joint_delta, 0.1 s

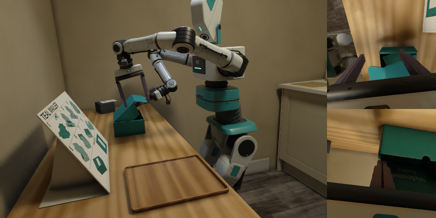R joints 109 17 -136 131 -163 89 136, 515 -107 104, 92 0 -38, 0 100 0, 2. L joints 115 20 -114 65 -55 94 -46, 517 144 181, -18 -2 -98, 98 7 -18, 100. Torso joints 357. Base. Camera 591 1208 393, -18 -95 -24, -98 20 -6

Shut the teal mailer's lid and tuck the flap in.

R497497499499495508503498 L469400521393514542470500 B500500500
